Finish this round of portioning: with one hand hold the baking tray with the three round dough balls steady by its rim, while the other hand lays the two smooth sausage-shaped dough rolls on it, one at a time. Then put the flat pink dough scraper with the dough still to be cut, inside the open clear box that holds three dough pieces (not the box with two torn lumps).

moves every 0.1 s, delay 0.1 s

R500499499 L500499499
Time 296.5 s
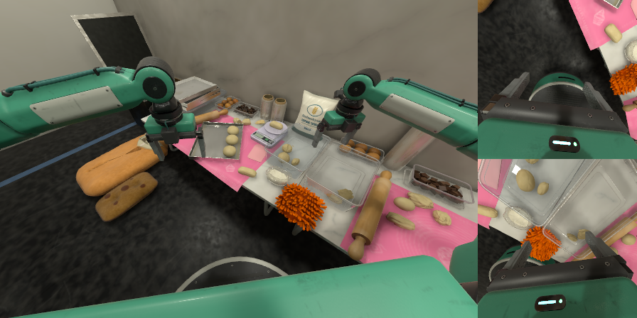C546 R585601368499600501599501513110e646559299 L458588336500600500599500513110e372546302

R500501499 L500502499
R500507499e499509501 L499508500e500510500
R499516500e499518502 L499516500e500518500
R499523500e499523502 L500522499e500524500
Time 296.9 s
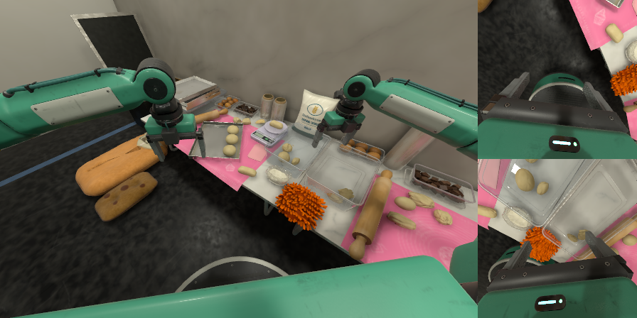C546 R585601368499600501599501513110e646558299 L458589336500600499599500513110e372544302

R500525499e499524501 L500526499e500526501
R500524499e500523500 L499525499e500524500
R499521500e499522501 L499521500e500522500
R499520500e499523501 L500521499e500523500
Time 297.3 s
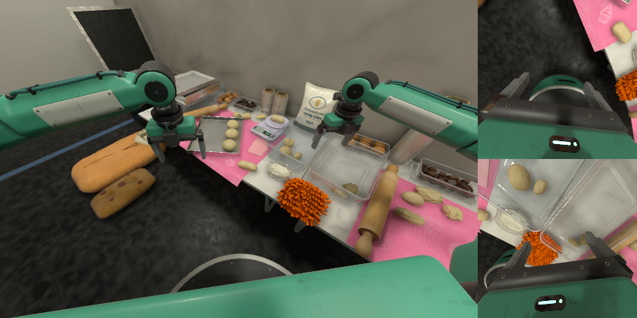C546 R585603368499600500599501513110e646559298 L458590336500600499599500513110e372545302

R500520499e499523501 L500522499e501524501
R500517499e499521501 L500518499e501521500
R500510499e499516502 L500510500e501515500
hold
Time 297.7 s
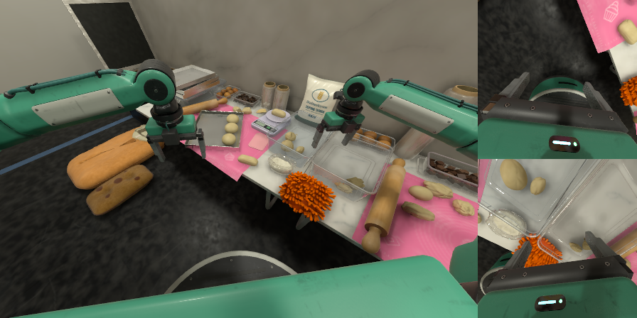C546 R585601368499600500599501513110e646558299 L458589336500600499599500513110e372545302

hold
hold
hold
L499500499
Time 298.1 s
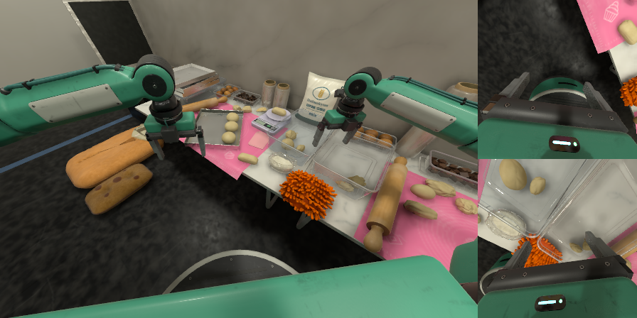C546 R585600368499600500599501513110e646559299 L458588336500600499599500513110e373545302

L499500499
R499498500 L499503499
Re498506502 L500508499e500509501
Re498511503 L500513500e500515501
Re498514503 L500516500e500518500
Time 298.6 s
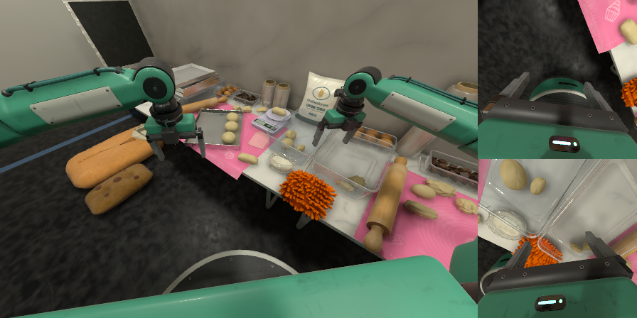C546 R585599368499600501599501513110e646559299 L458589336500600499599500513110e372546302

Re498513503 L499516499e500519500
Re498513503 L499516499e500519500
Re498512503 L500516500e500517500
Re498512503 L500515500e500516500
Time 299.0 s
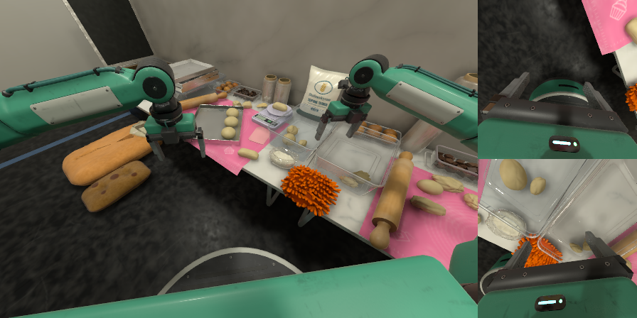C546 R585590368499600501599501513110e645557300 L458588336500600499599500513110e372546302

R500500500 L500511499e499513500
L500506499e499508500
hold
hold
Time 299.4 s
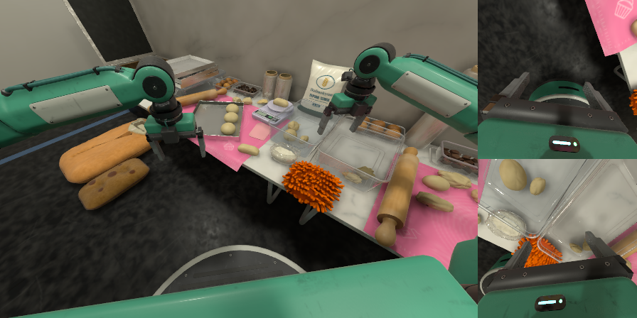C546 R585586368499600501599501513110e645555300 L458588336500600499599500513110e373545302

R498499499 L499500501
R489498500502496501500 L497502508500501500500
R479496502503491502492 L494503516500501500488
R470494504504488503500 L491505525500502500500
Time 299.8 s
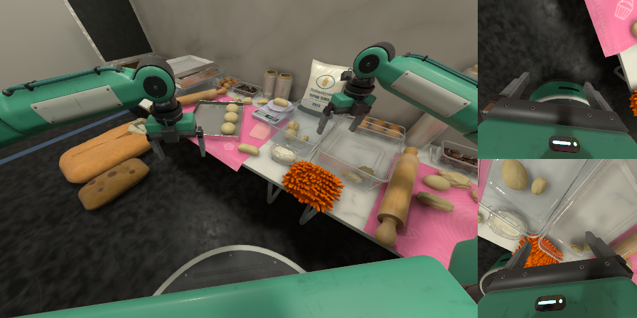C546 R583586368498600502599501515110e644555301 L457589337500600499599500513110e373546303

R464493504505486504493 L489506533500503500482
R461494504506484504500 L488508539500503500500
R460496504506483504492 L487508542501503500487
R459498505505484504500 L486508544501504500500e508504507
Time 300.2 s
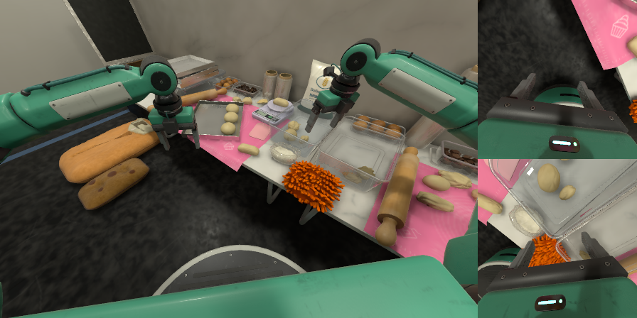C546 R569584370493599508593504535095e640555307 L453591351500600499600500509086e374548305

R459500504505484505493 L485508544501504500488
R460503504506484505500 L486508544501503500500
R460506504506483505492e484503516 L486508544501503500487
R460509504506483504500 L486508545501504500500
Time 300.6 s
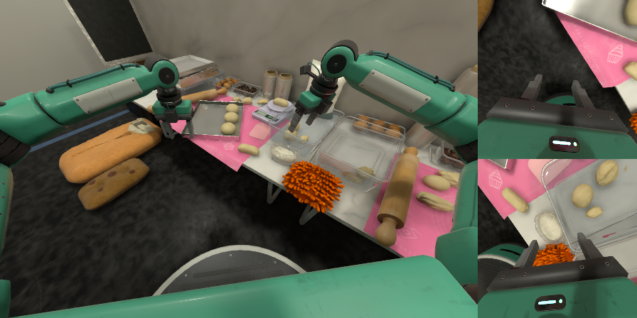C546 R551584372484598513582506557080e634556315 L447595370500600499600500504061e379551308

R461511503506484504493 L486508544501504500488e520501513
R462513503506484505500 L487508543501503500500
R463515503505484505500 L487506541501503500500
R465517503505484505500 L488507538501503500500
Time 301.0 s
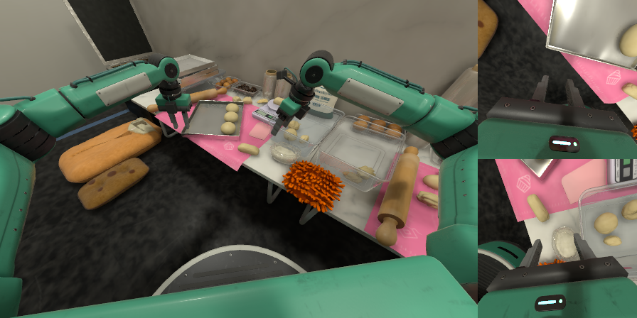C546 R532590373473595516562505578065e625560322 L440599391501600499600499498036e390552316

R467517503505484504500 L490506534502503500500
R470515502505486504500 L492504528
R474513501505489504500 L493503523501502501500
R481511501504491503500 L494502519
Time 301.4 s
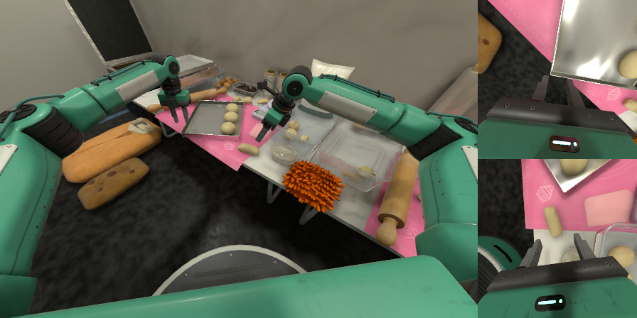C546 R520596375465592515545502589065e620564326 L436602404501600500600499494036e398553319

R486507501502493502500 L496502514501501500500
R492504500501496501500 L497501507
Re498499501
hold
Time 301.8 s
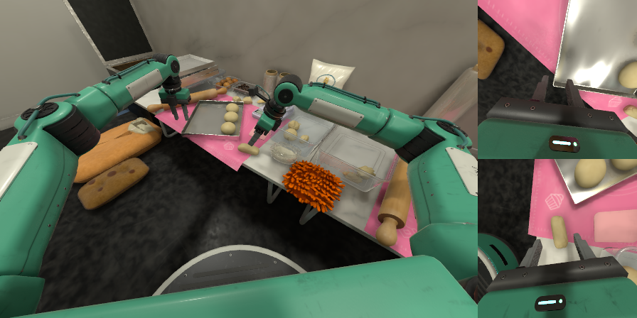C546 R513600375461591515535500594065e617567328 L434603410500600500600500493036e404554322

hold
hold
hold
R500497499 L500498499
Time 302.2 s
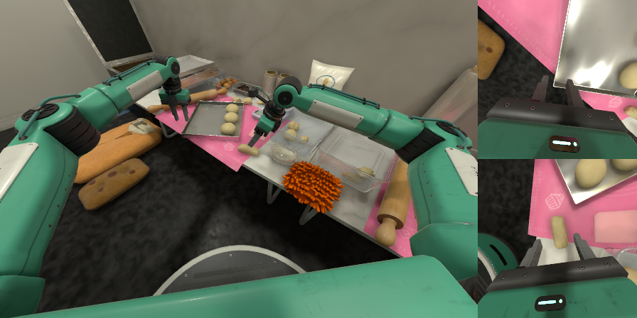C546 R513601375461591515535500594065e617567328 L433604410500600500600500493036e404554322

L500497499
hold
hold
hold
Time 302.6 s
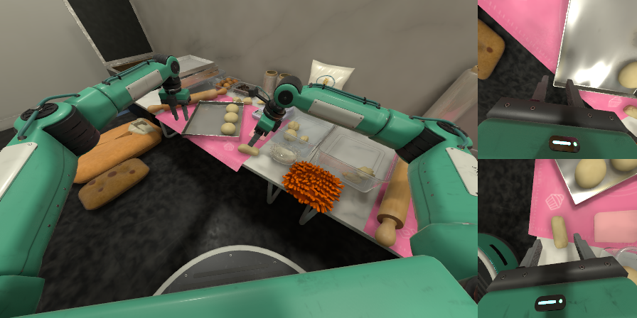C546 R513600375461591515535500594065e617567328 L433603410500600500600500493036e404554322

R497508501 L499507500
R494517502500501500500 L498515500500501500500
R492525503 L498521500
R492526503 L498521500
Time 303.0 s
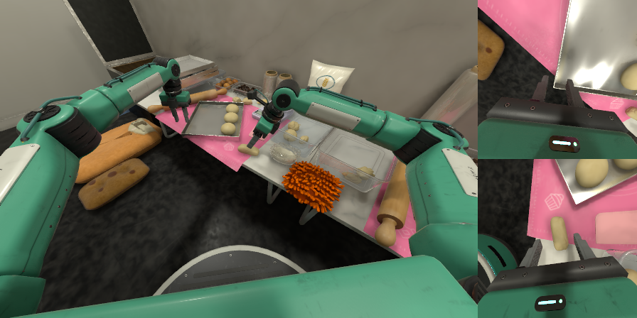C546 R512604375461591515536500593065e617569328 L433607410500600500600500492036e404556322

R493525503 L499520500
R495521502 L499516500
R496515501 L500512499500500500500
R497511500e498503501 L500508499
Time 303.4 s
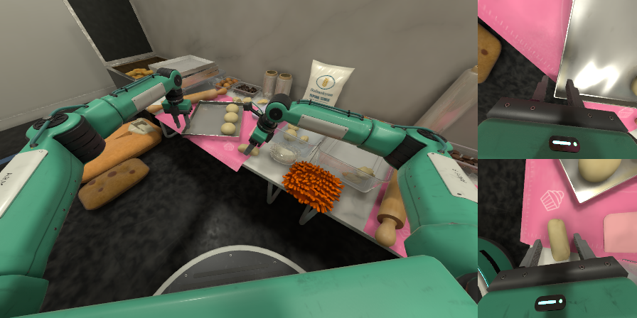C546 R509615377461591515536500593065e614574329 L433616410500600500600500492036e403561322

L500504499e503501502
R500500500
hold
R500500499500501500500
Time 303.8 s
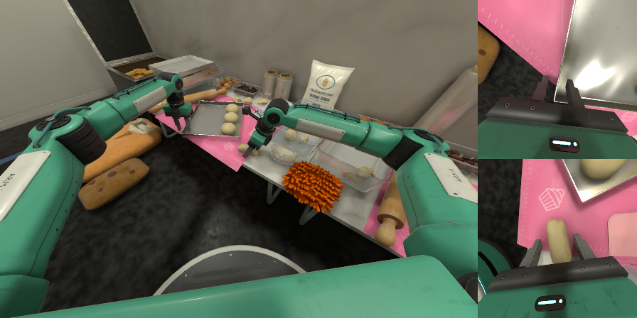C546 R509618377461591515536500593065e614574329 L433618410500600500600500492036e403561322

hold
hold
R500498500500500500467 L500499500500500500464
hold
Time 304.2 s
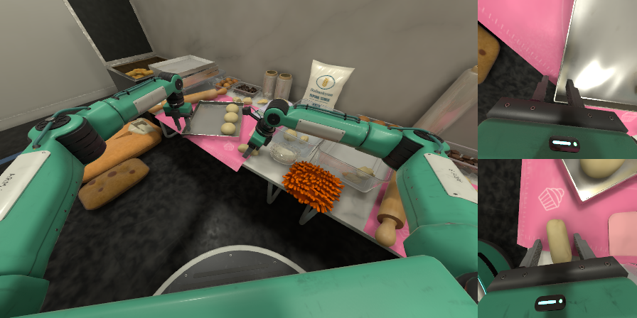C546 R509618377461591516537500593065e614575329 L433618410500600500600500492036e403561322

L500499499
R500499499500500500497
R500498499
R500492500501499500500
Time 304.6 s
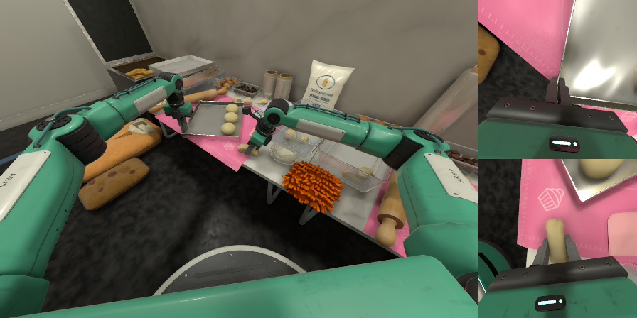C546 R509618377461591515537500593031e614574329 L433618410500600500600500492004e404561322

R500485500
R500478500
R500476500
R500478500
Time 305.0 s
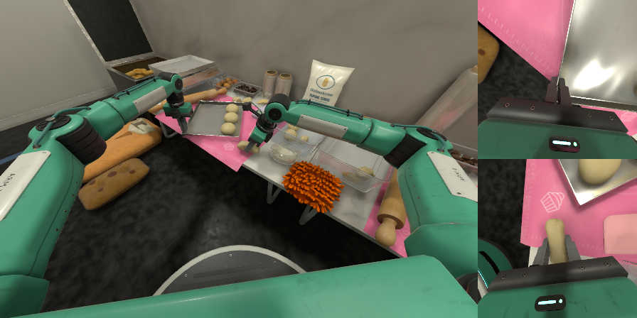C546 R509613377461591516536500593031e614572329 L433618410501600500600499492004e403561322

R499482499
R499490499
R500496500
hold
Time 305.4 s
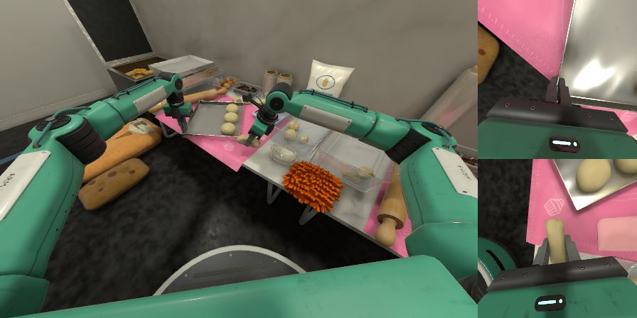C546 R509606377461591516536500593030e613569330 L433618410500600500600500492004e403561322

hold
R492497505500499500500
R483495512499497500500
R473493520499496500500
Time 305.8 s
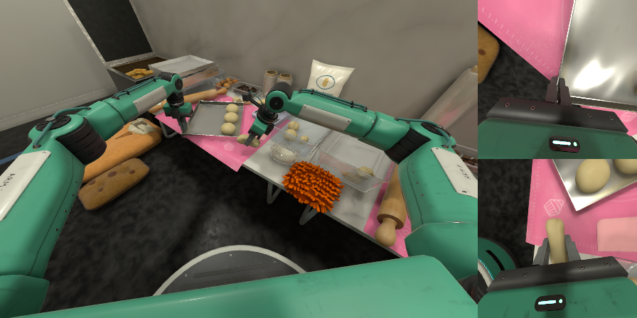C546 R508605378460591515536500593030e612569331 L433618410500600500600500492004e403561322

R467491525500495500500
R462490529501494500500
R460490531501494500500e450493519
R459491531501494500500e447491517
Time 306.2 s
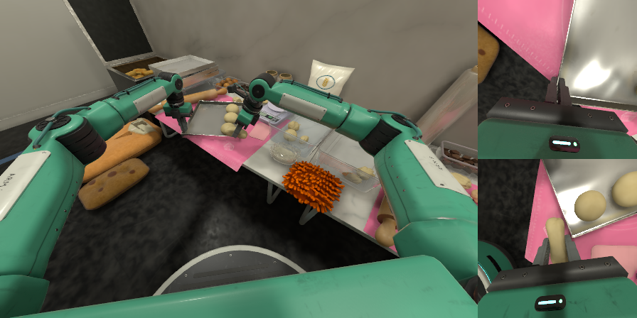C546 R494602388459591511528501596030e596568338 L433618410500600500600500492004e403561322

R459492532501493500500e445494513
R459494532501493500500e441495510
R459498532501494500500e436496507
R460504531501494501500e436497502
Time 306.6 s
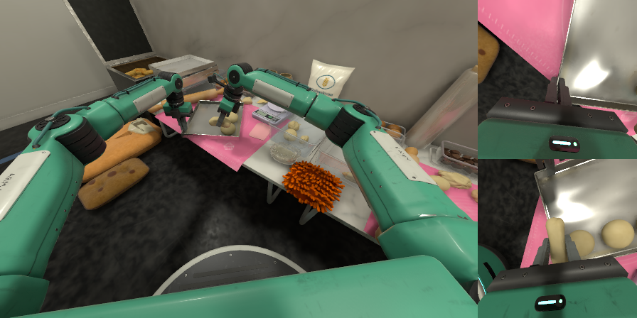C546 R476600402459591507518501598030e573565344 L433618410500600500600500492004e404561322

R463510528501494501500
R473518521501495500500
R482525513501496500500
R491527508
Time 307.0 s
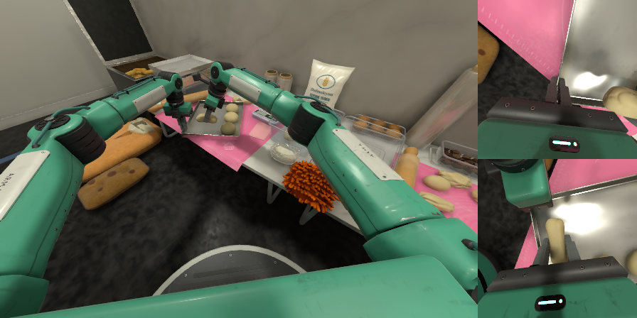C546 R461604413458591503509501600030e546563343 L433618410501600500600499492004e404561322

R496524503
R500519500
R501512500501500500528
R501505500
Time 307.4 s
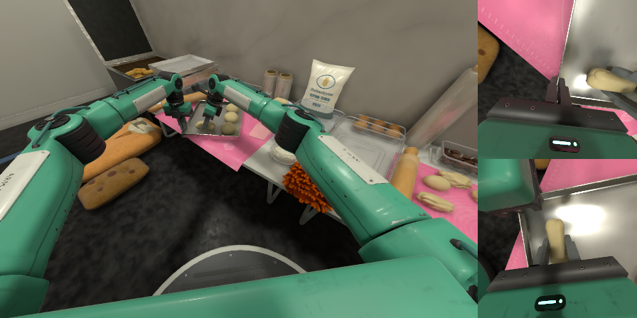C546 R458615415458591502508501600030e540568341 L433618410501600500600499492004e404561322

R501501499
hold
hold
hold
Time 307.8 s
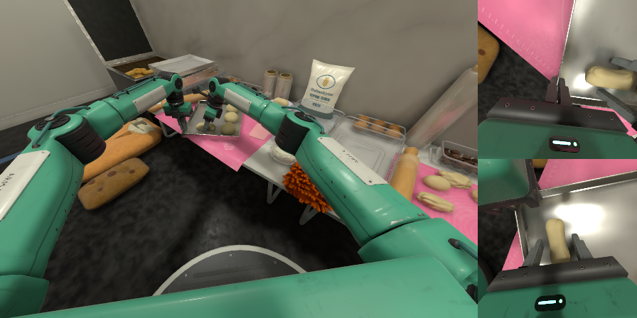C546 R458617416458591503507500600058e540569341 L433618410501600500600499492004e404561322

R501488500
R503476501500501500500
R511465504501504501500
R522463508501507503500e525485506
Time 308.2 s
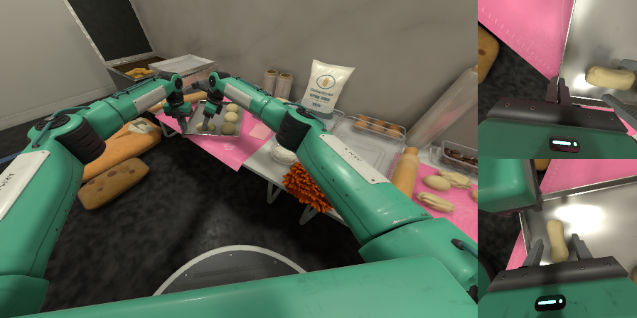C546 R459610416458591504509500600058e540567342 L433618410501600500600499492004e404561322

R534468513502509504500e537489506
R543477517502510504500e542496503
R549486519502511505500e545500502
R551490520502511505503e543504499
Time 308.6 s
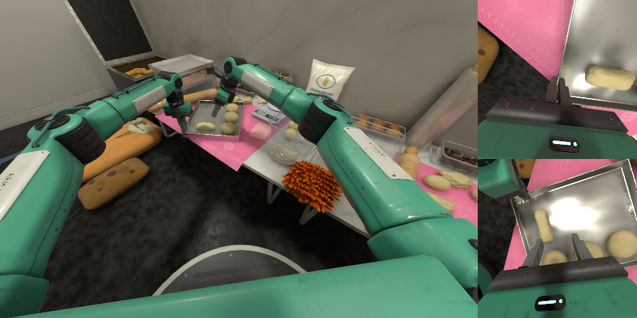C546 R475598423454588513523498597058e556562344 L433618410501600500600499492004e403561322

R552494520502511505500e540505498
R551494520502511505503
R551494520503511504500
R551495520503511504500
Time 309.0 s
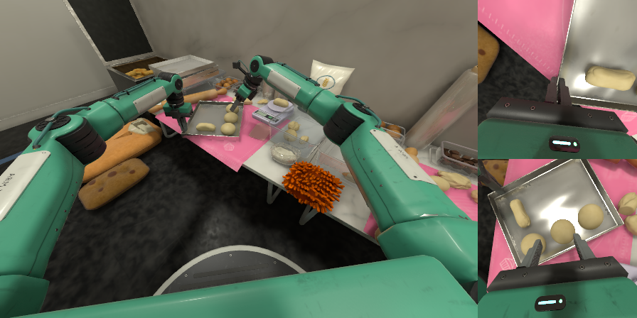C546 R500596433451583525541497591064e578564343 L433618410500600500600499492004e403561322

R551495520503511505500
R552494521502511505505
R552494521502511504500e522501493
R551494520502511504500e520500493
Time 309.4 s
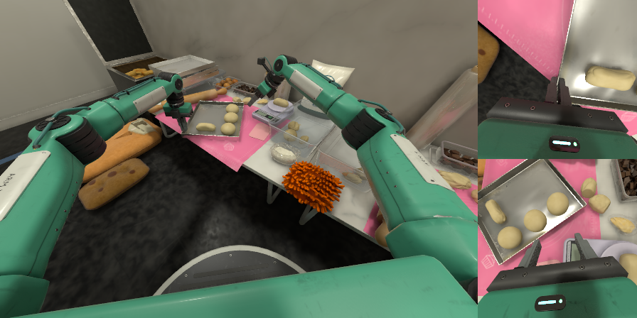C546 R522593442450579536556497583069e590566340 L433618410500600500600500492004e403561322

R551494520503511504500e518500494
R551493520503511504504
R548494519502510504500
R543495517502509504500
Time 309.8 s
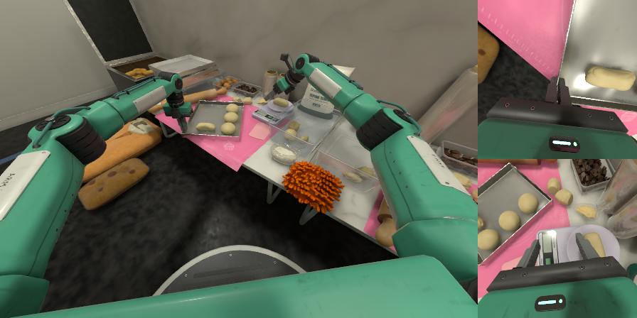C546 R541592450452575545567498574073e596565338 L433618410500600500600500492004e403561322

R536496514502508503500
R531496511502507502500
R524496509502505502500
R518497506501504501500
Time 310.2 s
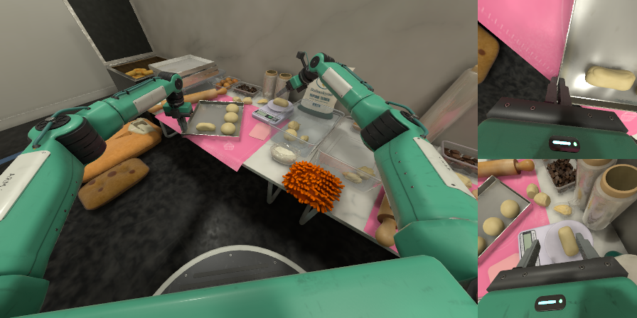C546 R557590456454571552575500567073e599566337 L433618410500600500600499492004e403561322

R509498503
hold
hold
hold
hold
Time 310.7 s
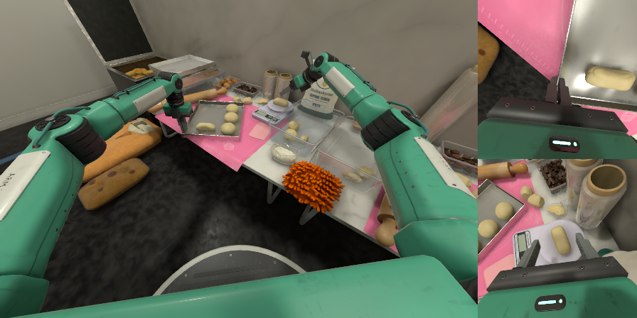C546 R560590458454571554576500565073e599565337 L433618410500600500600500492004e403561322

hold
R497507502
R494516505501501500500
R491523507
R491525508
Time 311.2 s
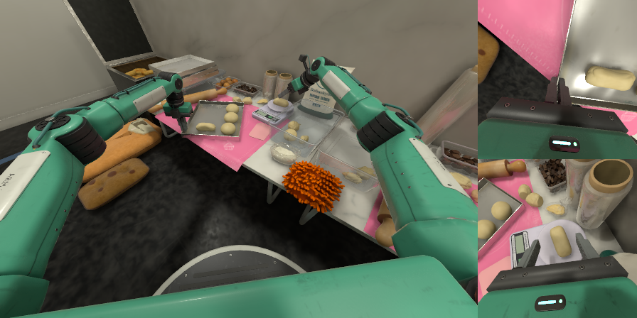C546 R559595459455571554577500564073e597567338 L433618410500600500600499492004e403561322

R492523508
R494520506
R495514504
R496510502
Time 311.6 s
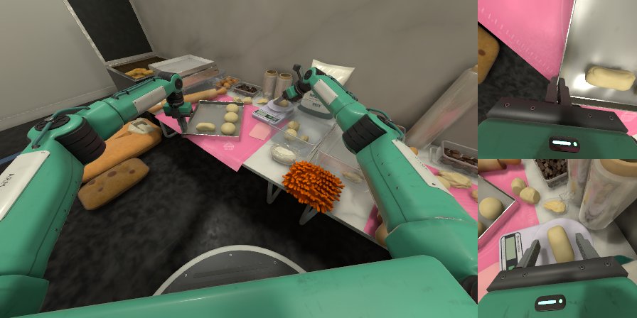C546 R555606463455571554577500564073e588571340 L433618410501600500600499492004e403561322

hold
hold
R501498499
hold
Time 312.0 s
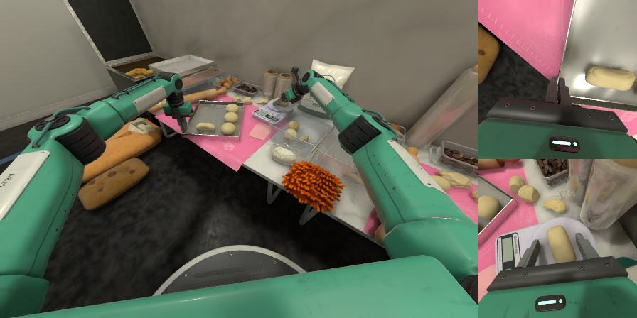C546 R555607464455571555577500564073e587571341 L433618410501600500600499492004e403561322

hold
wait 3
R499498498
hold
hold
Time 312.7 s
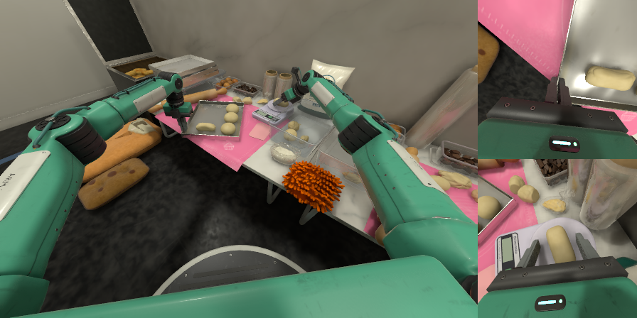C546 R555607463455571555577500564073e587571341 L433618410500600500600499492004e403561322

hold
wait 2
R500498499500500500460
R500498499500500500460
R500498499500500500468
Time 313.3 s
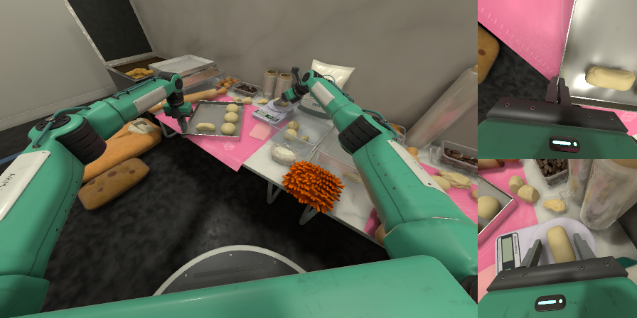C546 R555607463455571554577500564054e587571341 L433618410500600500600500492004e403561322

hold
R499499498
R500499498500500500497
R500497498
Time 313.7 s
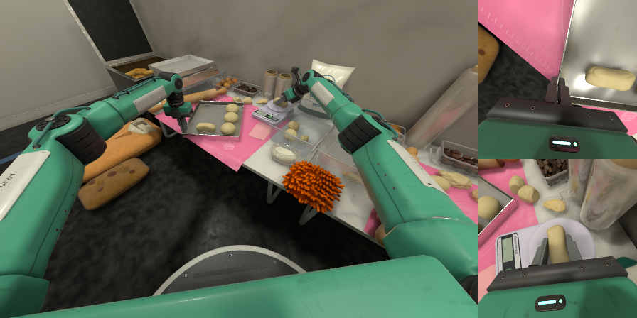C546 R555607463455571554577500564032e587571341 L433618410501600499600499492004e403561322

R500490499
R500490499
hold
hold
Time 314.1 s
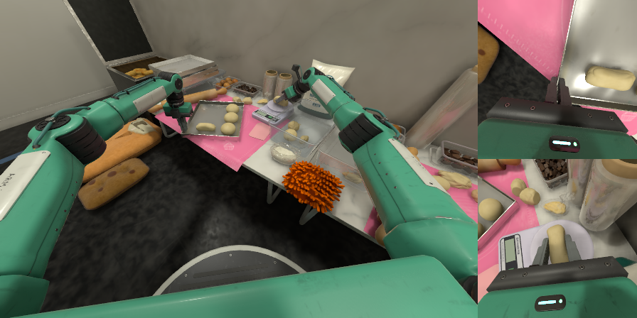C546 R555604463455571554577500564031e587570341 L433618410501600500600499492004e403561322

L500499499500500500500
R499497498500500500497
R492483497500501500500
R482466495500502500500
R470470492500503500500
